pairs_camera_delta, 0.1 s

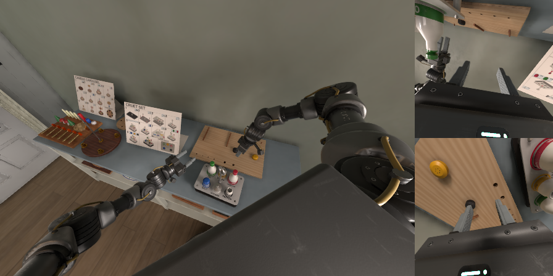R 198 82 839, -15 54 83, -64 58 -50, 51. L -104 101 793, 67 -46 58, -74 -52 43, 62. Base. Camera 814, 0 -65 -76

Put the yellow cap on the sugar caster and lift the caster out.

R: position x=+54 y=+2 z=+25 rotation rx=+1.2 ry=+0.8 rz=+2.9 grip=+3 | L: position x=+0 y=+0 z=+0 rotation rx=+0.0 ry=+0.0 rz=+0.0 | base forward=+0 left=+0 turn_left=+0.0
